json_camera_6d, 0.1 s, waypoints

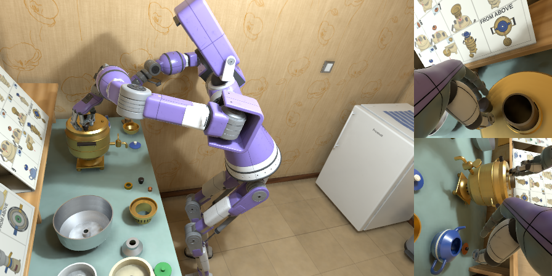R -429 -196 1433, -75 46 48, -20 53 -82, 14, tips 15 26 124, 15 67 125, 6 44 75, -10 41 66. L -484 -52 1129, -15 82 56, 66 -34 67, 34, tips 16 -22 124, 23 -71 126, 6 -71 125, -10 -40 66. Base. Camera 909, 16 -81 -56
{"right": {"position": [-0.429, -0.196, 1.433], "rotation": [0.633, 0.711, 0.308, -0.197, 0.532, -0.824], "gripper": 0.014, "thumb": [0.015, 0.026, 0.124], "index": [0.015, 0.067, 0.125], "middle": [0.006, 0.044, 0.075], "ring": [-0.010, 0.041, 0.066]}, "left": {"position": [-0.484, -0.052, 1.129], "rotation": [-0.739, -0.470, 0.483, 0.656, -0.337, 0.675], "gripper": 0.034, "thumb": [0.016, -0.022, 0.124], "index": [0.023, -0.071, 0.126], "middle": [0.006, -0.071, 0.125], "ring": [-0.010, -0.040, 0.066]}, "base": [0.000, 0.000, 0.000]}

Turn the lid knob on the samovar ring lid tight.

{"right": {"position": [-0.429, -0.196, 1.432], "rotation": [0.632, 0.711, 0.309, -0.196, 0.532, -0.824], "gripper": 0.014, "thumb": [0.015, 0.026, 0.124], "index": [0.015, 0.068, 0.125], "middle": [0.007, 0.044, 0.074], "ring": [-0.010, 0.041, 0.066]}, "left": {"position": [-0.484, -0.051, 1.129], "rotation": [-0.748, -0.462, 0.476, 0.646, -0.341, 0.683], "gripper": 0.034, "thumb": [0.015, -0.022, 0.124], "index": [0.024, -0.071, 0.126], "middle": [0.006, -0.071, 0.125], "ring": [-0.010, -0.040, 0.066]}, "base": [-0.001, 0.000, 0.000]}
